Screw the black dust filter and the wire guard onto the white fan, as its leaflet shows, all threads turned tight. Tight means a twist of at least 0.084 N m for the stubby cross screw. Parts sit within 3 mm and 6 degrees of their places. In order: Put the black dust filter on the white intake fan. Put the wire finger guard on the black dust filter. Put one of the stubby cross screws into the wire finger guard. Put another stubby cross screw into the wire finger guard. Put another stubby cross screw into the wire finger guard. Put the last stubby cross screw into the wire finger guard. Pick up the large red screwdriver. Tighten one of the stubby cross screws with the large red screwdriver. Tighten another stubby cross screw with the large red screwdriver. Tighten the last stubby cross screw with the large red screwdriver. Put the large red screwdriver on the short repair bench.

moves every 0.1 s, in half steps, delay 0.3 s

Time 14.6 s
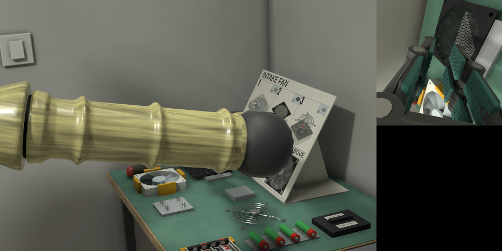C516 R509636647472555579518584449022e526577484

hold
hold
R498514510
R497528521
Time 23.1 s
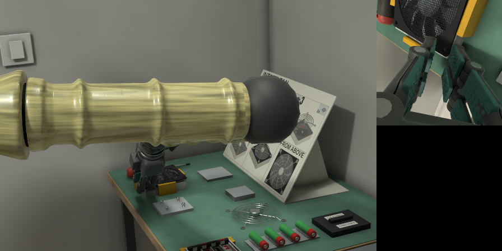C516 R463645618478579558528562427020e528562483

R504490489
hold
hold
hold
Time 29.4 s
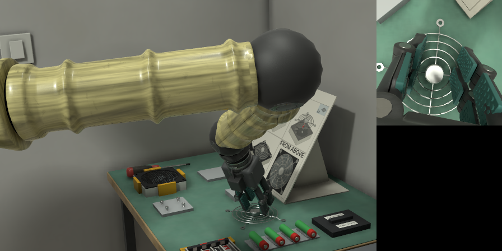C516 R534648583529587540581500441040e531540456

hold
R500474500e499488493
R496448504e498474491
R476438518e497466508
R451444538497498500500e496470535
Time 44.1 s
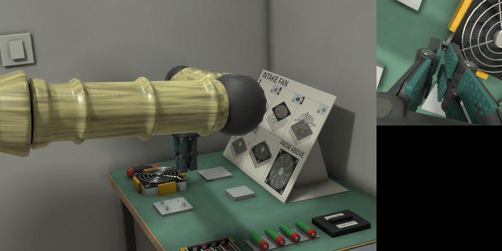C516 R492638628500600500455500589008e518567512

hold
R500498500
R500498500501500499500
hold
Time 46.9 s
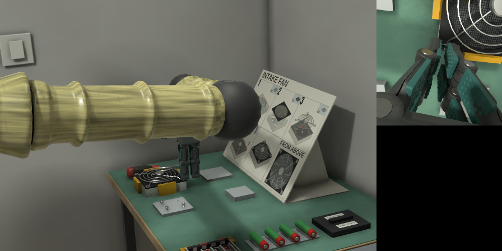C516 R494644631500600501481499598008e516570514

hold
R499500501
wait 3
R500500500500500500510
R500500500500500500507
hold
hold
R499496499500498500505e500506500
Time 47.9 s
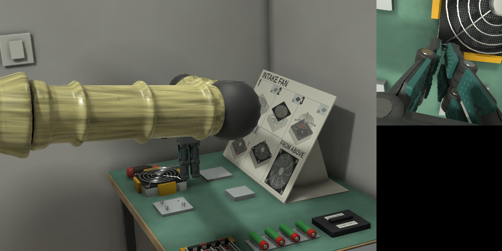C516 R494644632500600501481500598011e516570515

R496476496500492500500e505492493
R491458490500482500500e508482491
R484460482500462500500e509478489
R476480473500446500500e511484482
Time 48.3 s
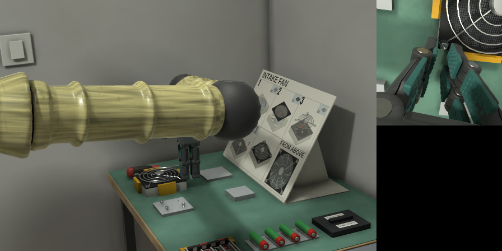C516 R494644631500600500480500598017e516570514

R475494469500440500500e511490479
R475498469500436500500e510496481
R475498469497436500500e508496482
R474500467497438500500e508496482
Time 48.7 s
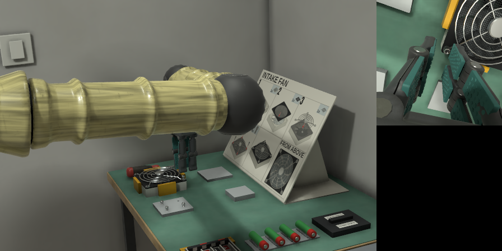C516 R491637629500600501461499592020e518566511

R474500470500438500500e508496482
R474500470500438500500e508494482
R475498469500438500500e508492482
R475500469498438501500e508490482
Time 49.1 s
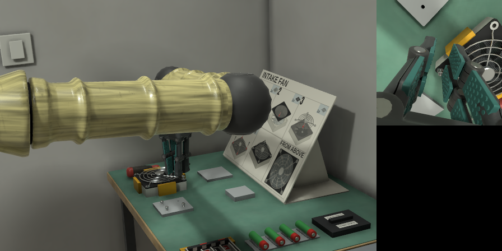C516 R485637621500600500420500560020e520565507

R472500469499438501500e507496483
R472504469500438500500e507494483
R475516469500438500500e505502485
R478528472500442500500e504510486
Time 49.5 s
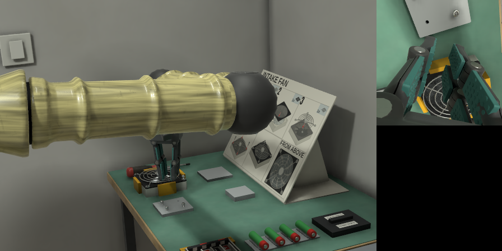C516 R480637614500600500401500517020e522563503

R484536482499464501500e500516494
R493538493499484501500e499516499
R496524498e498510501
Re498506501
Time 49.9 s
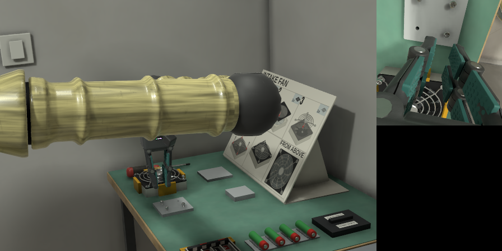C516 R474640607500600501404500471020e523564499

hold
R500500500
R501502501
R501510501
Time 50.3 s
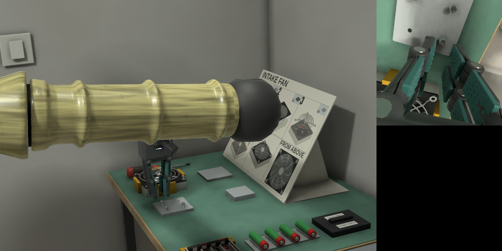C516 R473645606500600500407500464020e523566499

R501520501
R500522500
R500516500
R500508500
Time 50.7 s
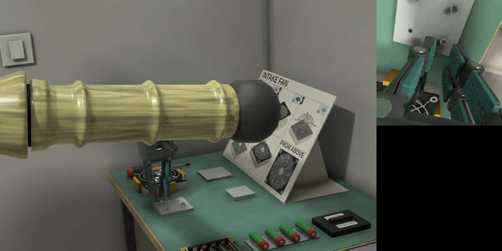C516 R473646606500600500407500465020e523567499

hold
R499500501
R499500501501500499480
R500500500
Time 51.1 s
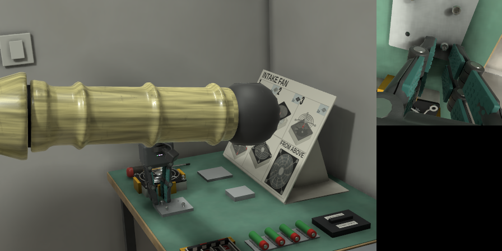C516 R473650606499600500406499465020e523568500

hold
hold
hold
hold
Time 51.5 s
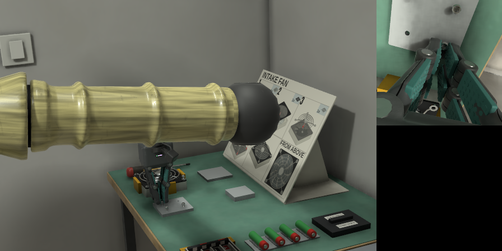C516 R473650607500600501406500465008e523568500

R500478500e501494499
R500456503e501486501
R501442523e498474515
R501444547498504501500e489470539
R505464575497508500500e478486560
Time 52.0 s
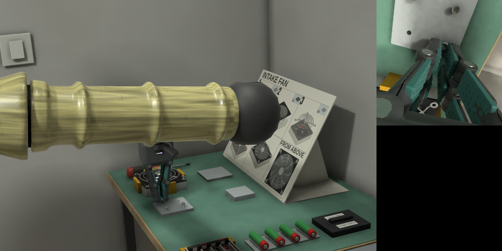C516 R474647607500600501406500465008e523568499

R507488593500508500500e468502573
R511500600502510499500e464500577
R512502601502510499500e460500578
R509500604502510499500e452506582
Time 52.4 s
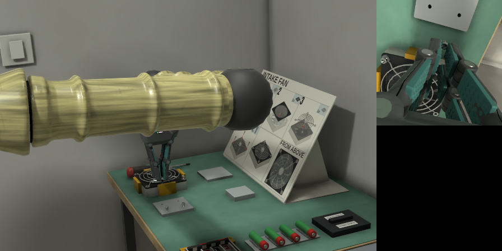C516 R474637618500600499405499468008e521563507

R508500605501510499500e447506585
R508502603503510497500e446504577
R508502594503508497500e444504576
R507508571501506499500e454506554
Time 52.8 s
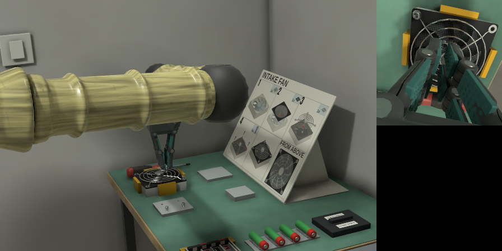C516 R477637640499600499403499475008e511564524

R504514547501504499500e466510538
R503512521
hold
hold
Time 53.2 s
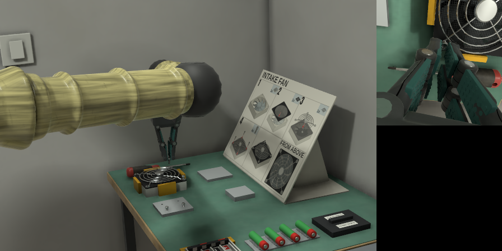C516 R478639658499600499402499480008e500565540

hold
R501508501
R501516504
R500518503
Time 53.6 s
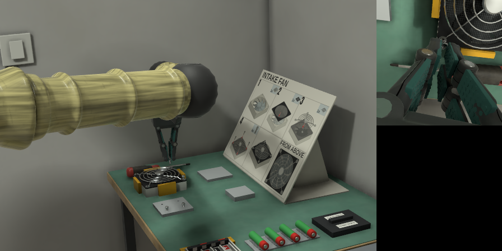C516 R479640660500600500402500481008e498566542

R500514500
R502510499
R502508499
R500506500
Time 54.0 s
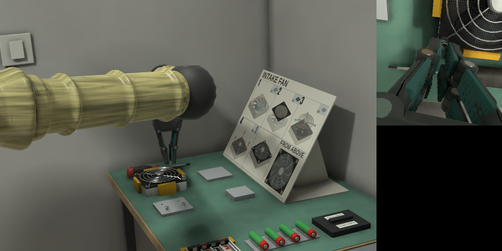C516 R479643660500600500402500481008e497567543

hold
hold
hold
hold
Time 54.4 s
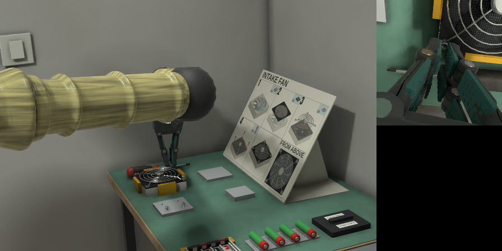C516 R479644660500600500402500481008e497568543

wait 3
R499498499500500500510
R499498499500500500507
R500498500
hold
R499486496500498500500
R499462487500492500504e515486484
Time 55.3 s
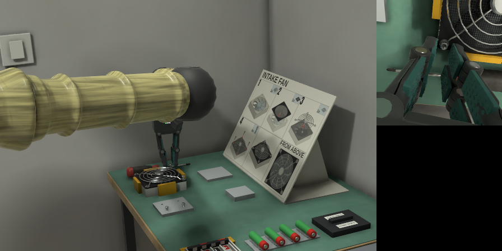C516 R479644660500600500402500481018e497568543

R498454464500476500500
R496470435500454500500
R494488417500440500500e556488427
R494498409500434500500e554494425
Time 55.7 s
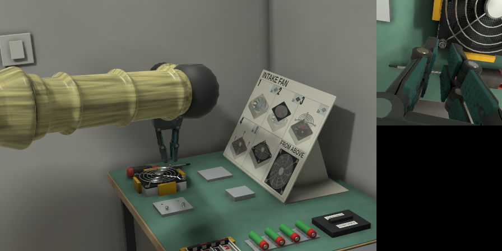C516 R479639658500600500403500476018e498566542

R493502410499434501500e549496425
R493500410499436501500e543498430
R493500410497436500500e538496432
R494502409497434500500e537490430
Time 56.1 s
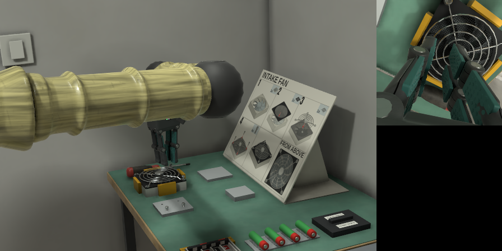C516 R478637641501600501422501437020e509562528

R494500409498434501500e536492426
R494500409498436501500e533490426
R493500410497434500500e529490430
R492502409497434500500e526490429
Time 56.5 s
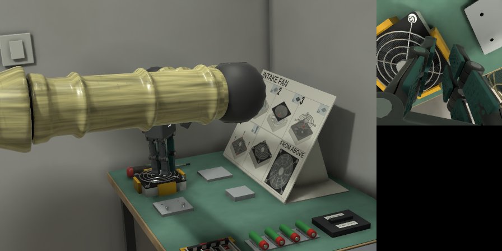C516 R476637621501600501461501408020e518561512

R491508412498434501500e523494429
R494522417499438501500e518500436
R496534435497454500500e511512453
R498542467499476501500e503522479
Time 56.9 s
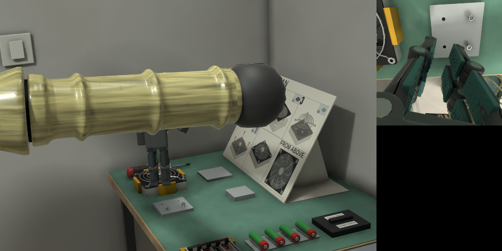C516 R475637602501600501508501400020e525559496

R498536491
hold
R502502499
hold
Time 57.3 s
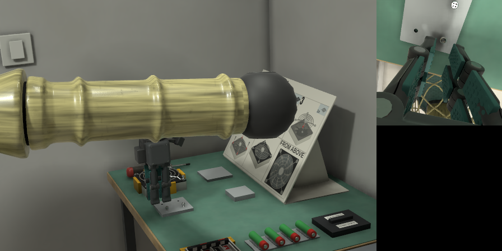C516 R474644591500600501536501407020e527561486

R499500501
hold
hold
R499500501
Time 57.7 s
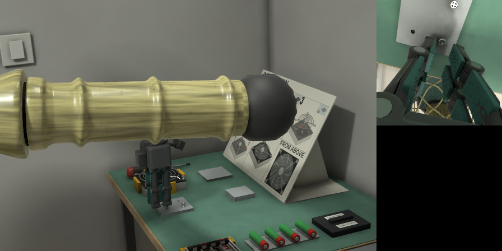C516 R474645590500600500536501407020e527562486

hold
R499500501
hold
hold
R497510500
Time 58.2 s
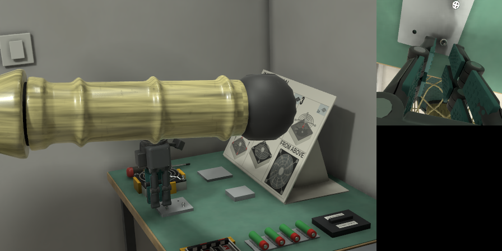C516 R474645591500600500535501407020e527562486

R497520500
R500522500
R500518500e499512501
Re499510501
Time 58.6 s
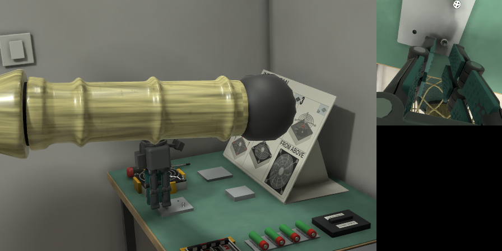C516 R474647591500600500535500407020e527562486

hold
hold
R500500500500500500480
hold
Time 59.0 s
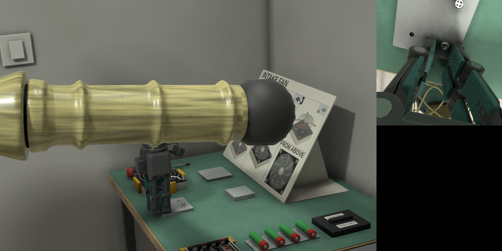C516 R474650591500600500535500407020e527564487

hold
hold
hold
hold
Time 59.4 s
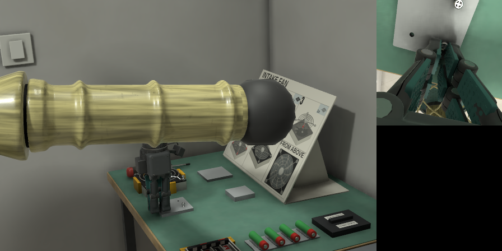C516 R474650591500600500535500407008e527564487

hold
hold
R500500497
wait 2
R500476500499500498500
R498452504e503476500
R488440526500502500500e497474521
R477448552500504500500e488480550
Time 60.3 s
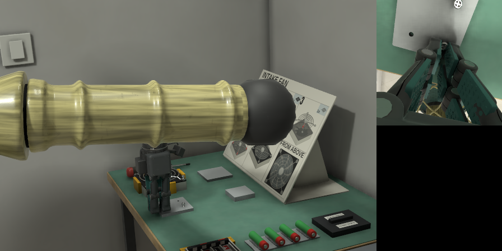C516 R474650591500600501536501407008e527564486

R465468579499508498500e476490582
R457488596500510500500e469502594
R455498601500510500500e461508601
R457500599500508500500e459506595
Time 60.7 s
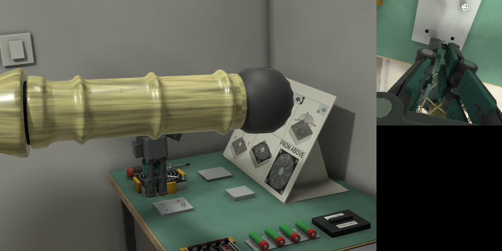C516 R472639596500600501534501406008e526559491

R455500601501508499500e453508595
R454500602503510500500e447510594
R454500602503510500500e446506587
R459502595501508499500e445504580
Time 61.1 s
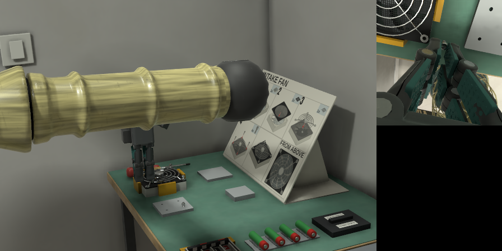C516 R463637617500600499528499404008e518560513

R469508573501506499500e454512562
R480514547503504500500
R492512521503502500500
hold
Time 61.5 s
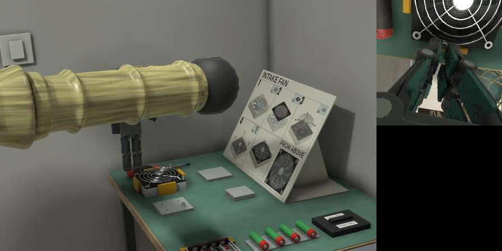C516 R454638636500600499522499402008e506561533

hold
hold
R500508500
R500516500
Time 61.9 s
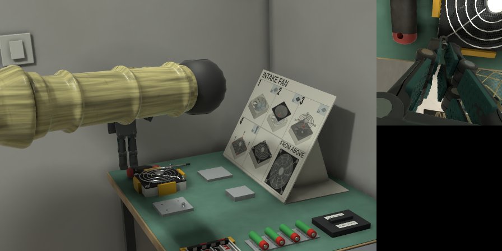C516 R450640645500600500519500402008e502563538

R498516501
R500512500
R502510499
R502510499
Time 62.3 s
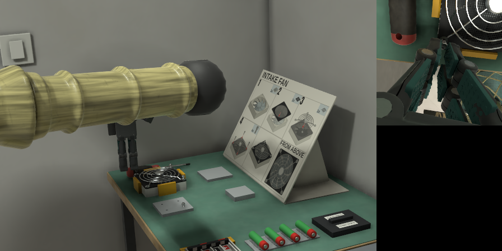C516 R450642645500600500519500402008e502564538

hold
R498504501
hold
hold
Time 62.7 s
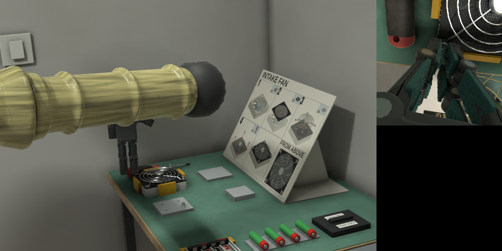C516 R450644645500600500519500402008e501565538

hold
hold
hold
R500498500
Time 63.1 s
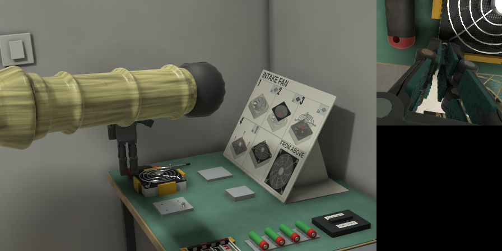C516 R450644645500600500519500402008e501565538

hold
hold
R500498500501500499510
R500498500501500499507e500506500
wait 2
R502486496500500500505
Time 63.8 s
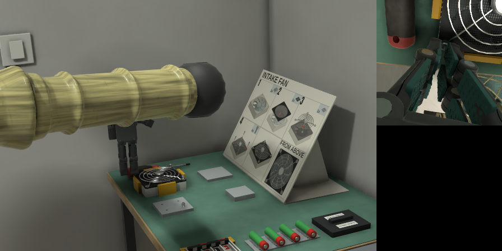C516 R450644645500600500519501402010e501565538

R506462489
R522456467500498500500e526474472
R542472436500494500500e548486436
R561488415499492501500e558492417
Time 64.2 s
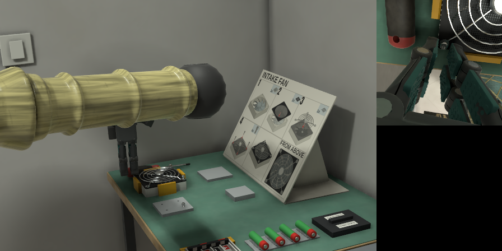C516 R451643645500600501519501402016e502565538

R567496406499490501500e558490409
R562500408499490501500e554490404
R561502406499490499500e549496404
R563502405499490499500e543496403
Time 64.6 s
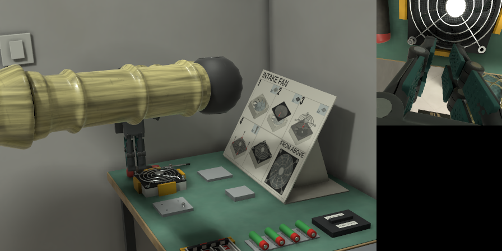C516 R459636633500600501523501403020e511560526

R564502406498492501500e539496402
R564508409498492501500e535496400
R555522417497492500500e527504410
R539534442497494500500e515510441
